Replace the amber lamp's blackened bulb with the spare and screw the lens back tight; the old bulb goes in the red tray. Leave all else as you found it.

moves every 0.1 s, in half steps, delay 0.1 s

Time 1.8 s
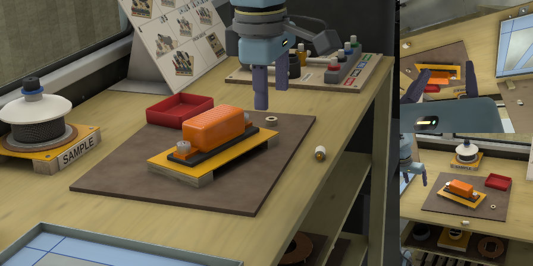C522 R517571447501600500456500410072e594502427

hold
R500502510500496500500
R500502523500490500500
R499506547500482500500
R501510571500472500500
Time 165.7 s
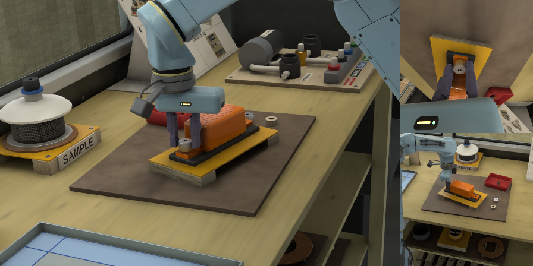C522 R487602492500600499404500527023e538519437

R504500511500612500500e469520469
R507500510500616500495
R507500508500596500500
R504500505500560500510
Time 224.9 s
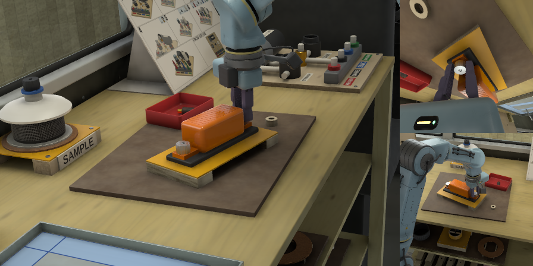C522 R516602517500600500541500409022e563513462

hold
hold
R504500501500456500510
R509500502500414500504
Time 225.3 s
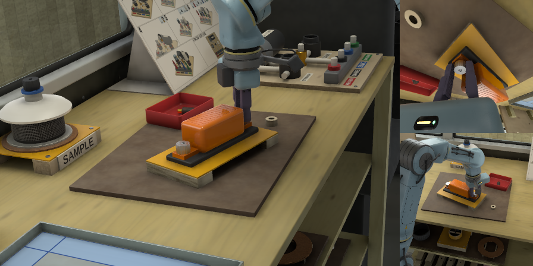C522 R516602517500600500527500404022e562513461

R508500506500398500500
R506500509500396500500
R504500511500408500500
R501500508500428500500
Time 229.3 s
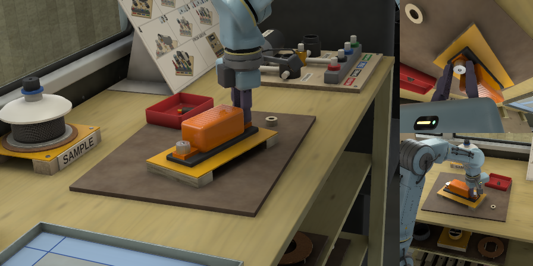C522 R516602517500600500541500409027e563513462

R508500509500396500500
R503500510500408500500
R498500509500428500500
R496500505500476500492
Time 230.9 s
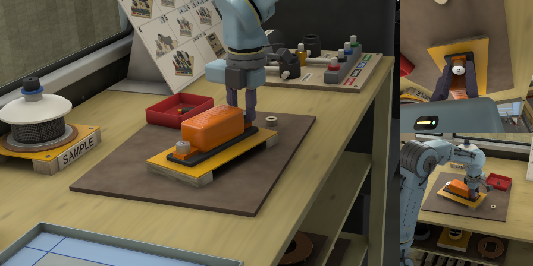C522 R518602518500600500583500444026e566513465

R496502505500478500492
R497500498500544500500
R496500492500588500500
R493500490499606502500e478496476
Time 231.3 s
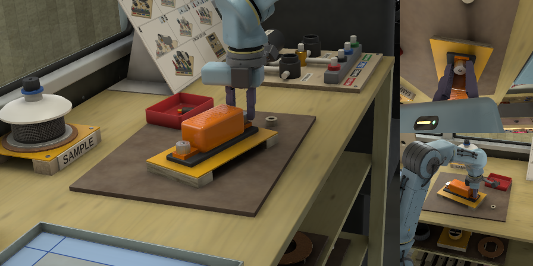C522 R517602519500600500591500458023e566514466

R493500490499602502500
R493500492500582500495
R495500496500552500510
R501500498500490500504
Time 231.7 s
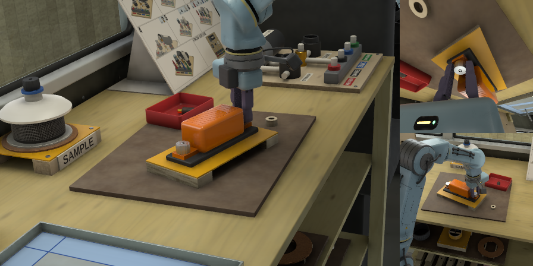C522 R516602517500600500542500409022e562513462

R509500502501430498500
R511500506501402498500
R508500509500394500500
R503500510500406500500
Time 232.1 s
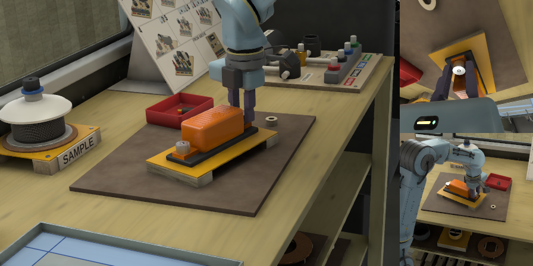C522 R517602517500600500570500429026e564513463

R500500510500428500500
R496500505500476500492
R497500498500546500500
R496500489500590500500
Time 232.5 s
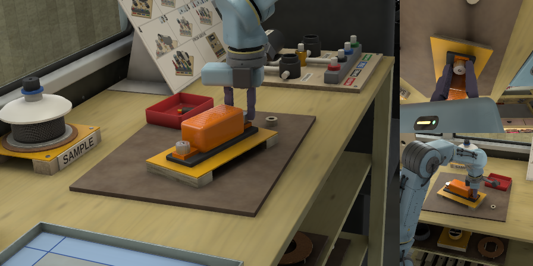C522 R517602519500600500595500470025e566514466

R493500490499604502500
R493500490499602502500
R493500492500584500494
R495500496500560500500
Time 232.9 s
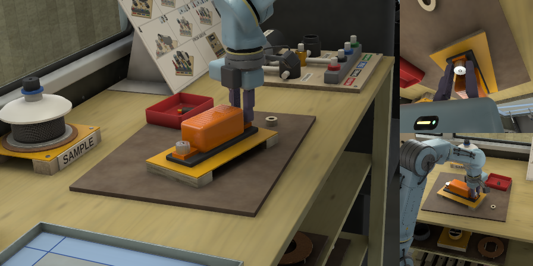C522 R516602517500600500553500415023e563513463

R497500498500534500500
R498500499500512500500
hold
hold
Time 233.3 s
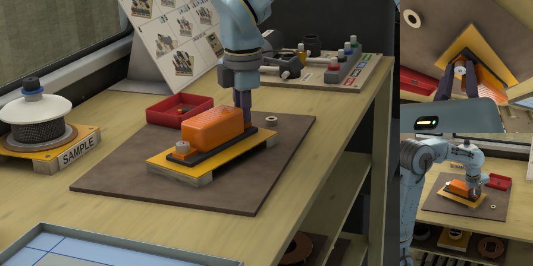C522 R516602517500600500527500404023e562513461

R504500501500454500510
R508498503500410500504
R508498506500394500500
R507500508500394500500
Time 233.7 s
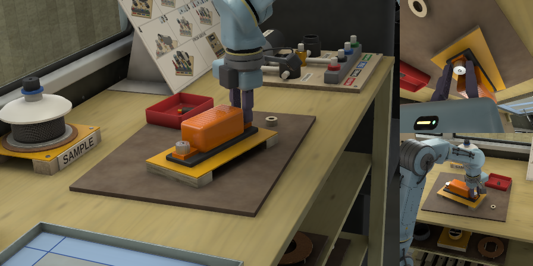C522 R517602517500600500556500417027e564513463

R503500510500410500500
R498500509502432501492
R498500503502490501500
R496502495500556500500
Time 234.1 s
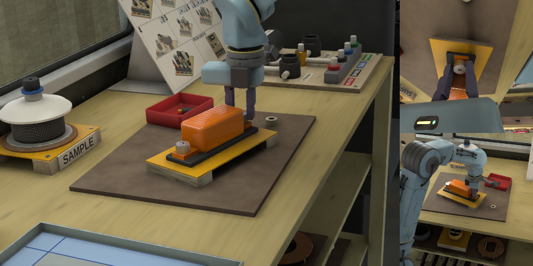C522 R517602519500600500595500469023e567513466

R496502492500594500500
R494502491500604500494
R493502492499598502500
R494502495499582502500
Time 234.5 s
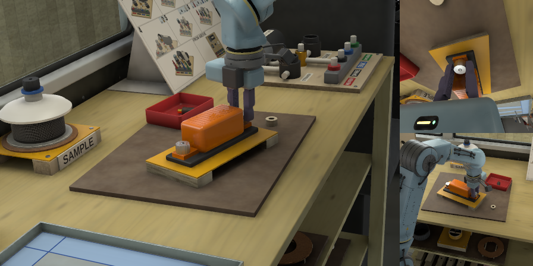C522 R516602518500600500564500423022e564513463

R497502498500542500510
R503502500500476500504
R509502502500420500500
R510500507500398500500
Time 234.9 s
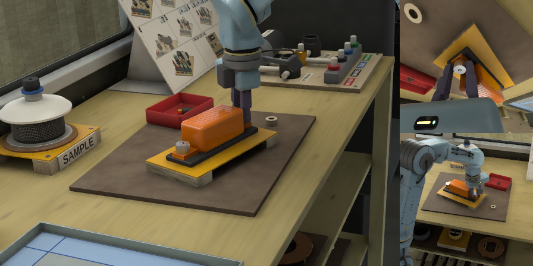C522 R516602517500600500541500409028e563513462

R508498509500396500500
R503500510501412498500
R498500509500434500492
R496500502500488500500
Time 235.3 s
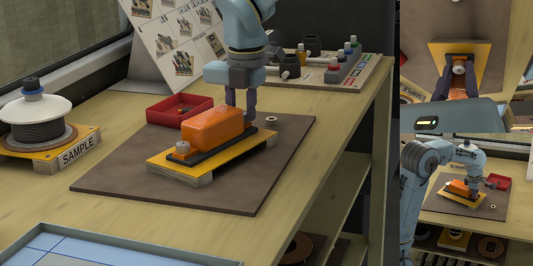C522 R517602519500600500591500458026e566513465

R498500496500556500500
R496500492500594500500
R494500491500604500495
R495500494500598500500e479500479
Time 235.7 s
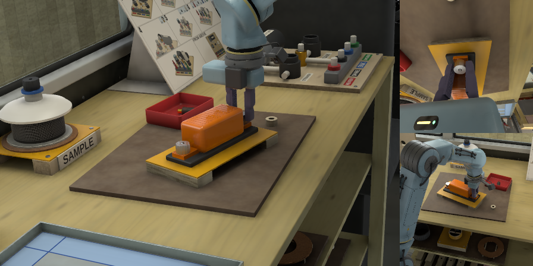C522 R517602518500600500577500437022e565513465

R495500494499578502500
R498500496500542500510
R503500500500478500504
R508500503500420500500
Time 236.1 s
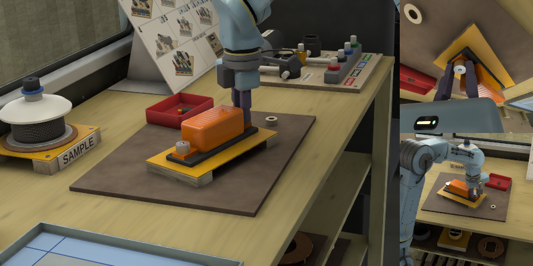C522 R516602517500600500532500405025e562513461

R510500507500398500500
R508500509500394500500
R503500510500410500500
R498500509500432500492
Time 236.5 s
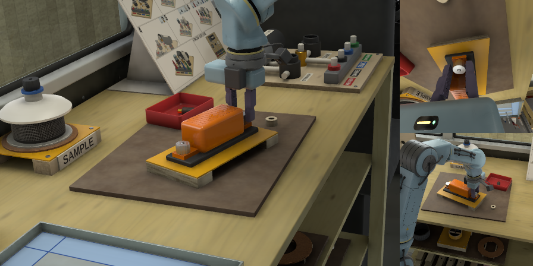C522 R517602518500600500584500445026e565513464

R496500502500492500500
R496500495500556500500
R496500492500596500500
R494500491499606502494
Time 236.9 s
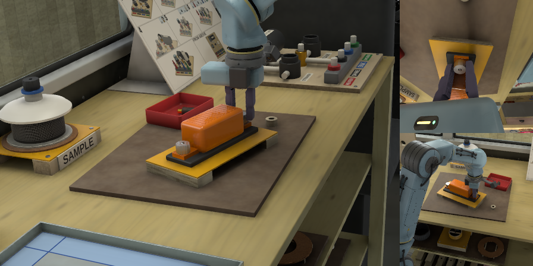C522 R517602519500600500588500453023e565514465

R493500492499598502500
R494500495500578500500
R498500496500542500510
R506500499500476500504
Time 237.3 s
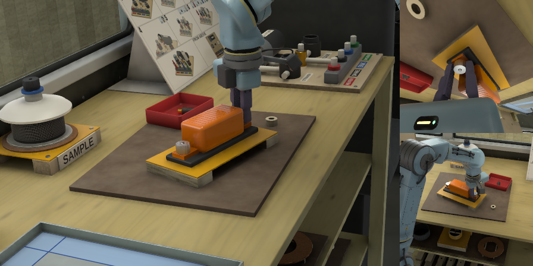C522 R516602517500600500537500407023e562513462

R509500502500420500500
R508500506500398500500
R507500510501398498500
R504500511501410498500
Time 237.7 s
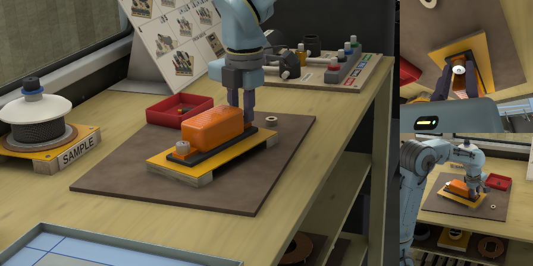C522 R517602517500600500571500430027e565513464

R498500509500432500492
R496500502499490502500
R496500495499558502500
R496500492500596500500
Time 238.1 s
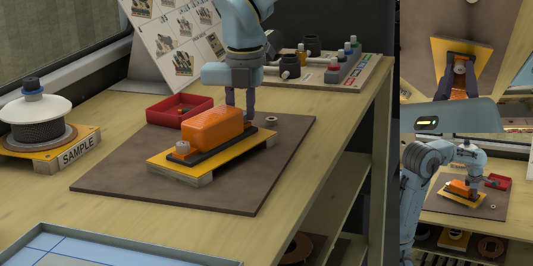C522 R517602519500600500594500467023e566514466

R494500491500602500494
R493500492500596500500
R494500495500580500500
R497500498500544500510
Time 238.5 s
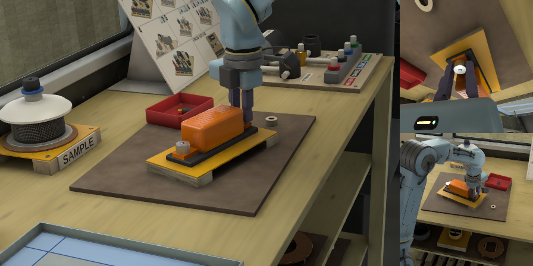C522 R516602517500600500550500413022e563513463

R503500500500476500504
R509500502500420500500
R511500506500400500500
R507500510502398501500
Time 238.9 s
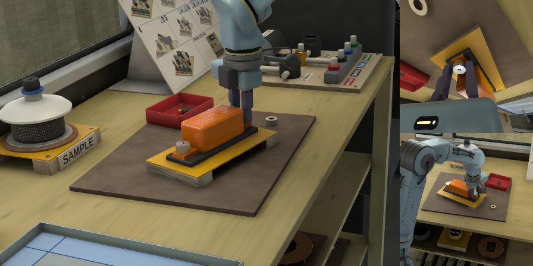C522 R516602517500600500557500418027e564513463

R503500510502410501500
R498500509500434500492
R496500502500490500500
R498502496500556500500
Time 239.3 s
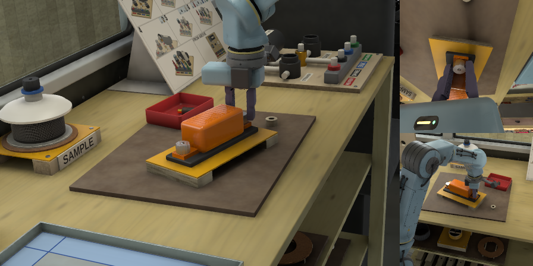C522 R517602519500600500595500469023e567514466

R496502492500596500500e479498479
R494502491499604502495
R493502492499598502500
R495502494500580500500
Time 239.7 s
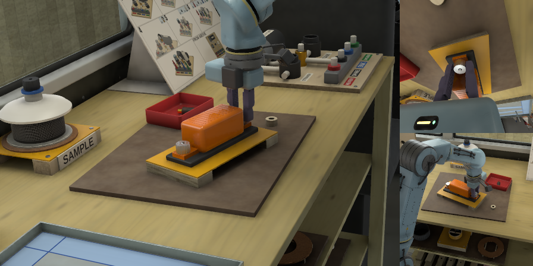C522 R516602518500600500564500423022e563513463

R498502496500552500510
R501502498500510500504
R503502500500478500500
R504500501500466500500
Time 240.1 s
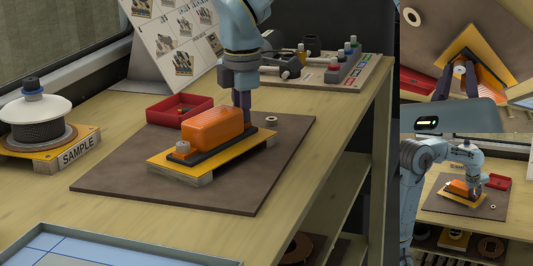C522 R516602517500600500531500405026e562513461

R504498501500464500500
R503498500500464500500
R503500502500464500500
R505500504500444500500
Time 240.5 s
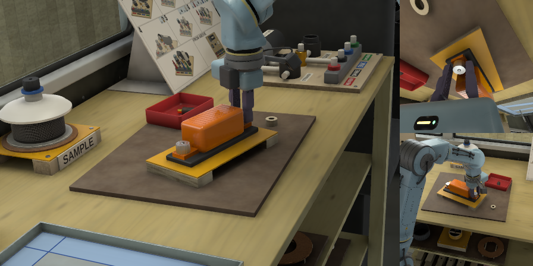C522 R516602517500600500554500416026e563513462

R506500509500418500500
R503500510500410500500
R500500510501426498500
R498500503500472500492
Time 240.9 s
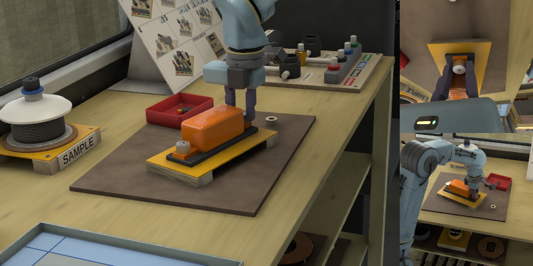C522 R517602519500600500590500456026e566513465

R497500498500538500500
R496500492500586500500
R493500490500602500500
R493500490499604502500
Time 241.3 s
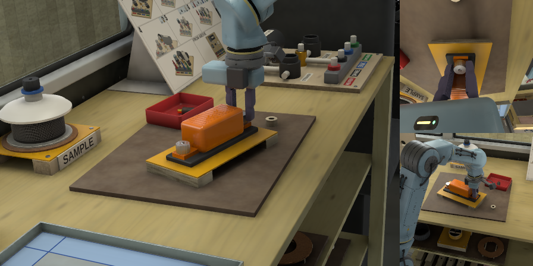C522 R517602518500600500581500442023e565513465

R493500492500588500494
R494500495500566500500
R497500498500538500500
hold
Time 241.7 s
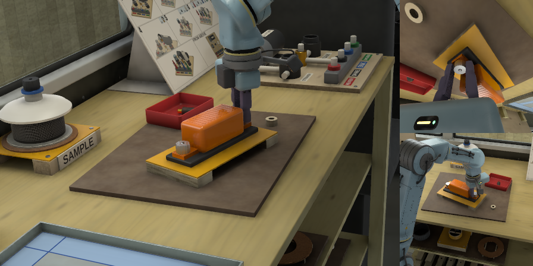C522 R516602517500600500531500405022e562513462

hold
R504500501500456500510
R509500502500412500504
R511500506500396500500
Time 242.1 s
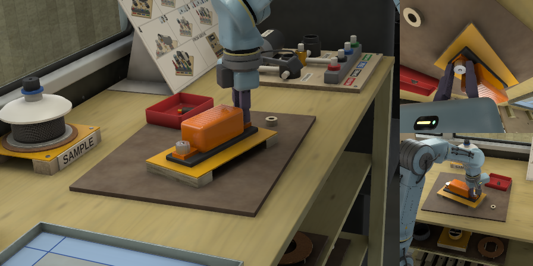C522 R516602517500600500536500407024e562513462

R508500509500396500500
R504500511500408500500
R500500510500426500500
R498502503500478500492
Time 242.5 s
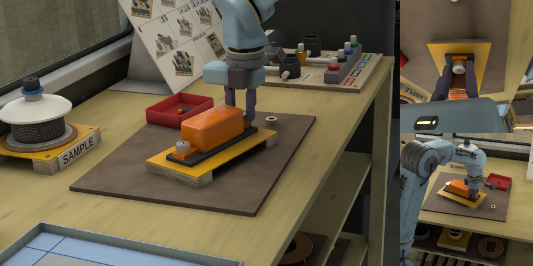C522 R517602519500600500590500457027e566514465

R496504495500546500500
R496506492500590500500
R494506491500604500500
R493506492500602500494
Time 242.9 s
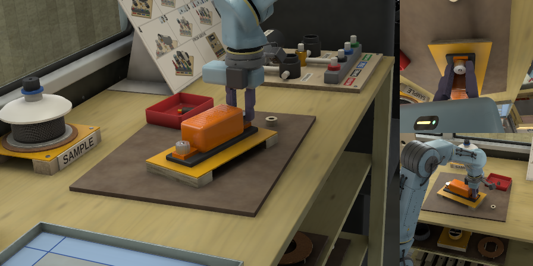C522 R517602518500600500580500440023e565514465

R494506495500586500500
R495506496500560500510
R498504499500520500504
R502502501500486500500
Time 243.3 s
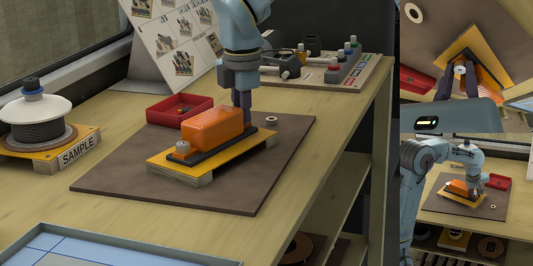C522 R516603517500600500532500405025e562513462

R504498501500468500500
R504498501500464500500
R503498500502464501500
R504498501502466501500
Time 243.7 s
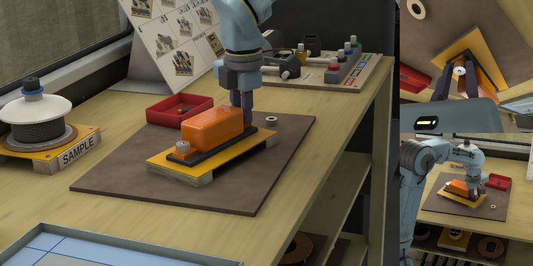C522 R516603517500600500548500412027e563513463

R505498504500450500500
R504500508500422500500e506502509
R503500510500410500500
R501500508500422500500
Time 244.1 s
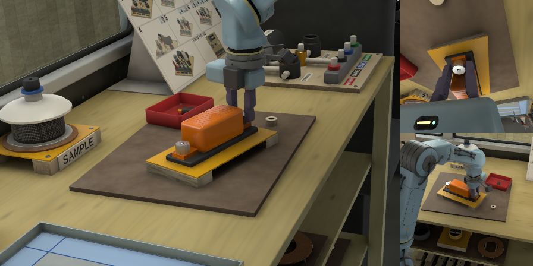C522 R517602518500600500578500438027e565513464

R500502507500458500492
R497504498500524500500
R496504492500580500500
R494504491500602500500
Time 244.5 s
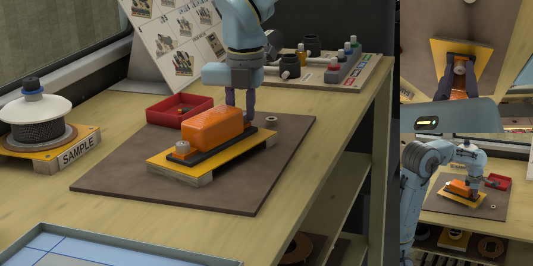C522 R517602519500600500592500461023e565514465

R494504491500604500500
R493504492499592502494
R494504495499568502510
R500502497500510500504
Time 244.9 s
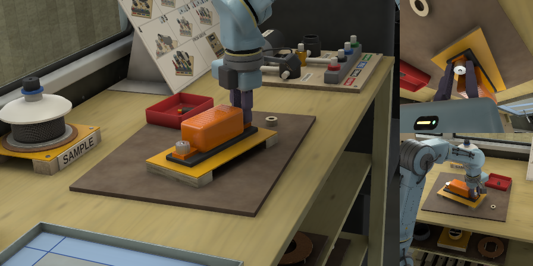C522 R516603517500600500543500410022e562513462

R507500500500446500500
R511498506500408500500
R507498508500396500500
R504498508500402500500
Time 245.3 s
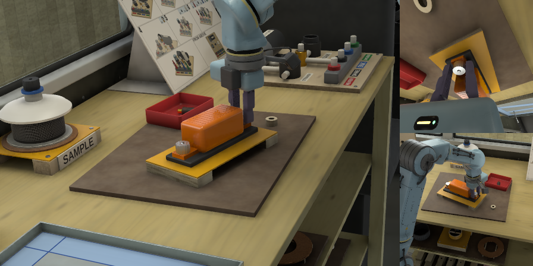C522 R517603518500600500565500424026e564513463

R501498508500420500500
R498500506500458500492
R496504499500526500500
R498506493500580500500
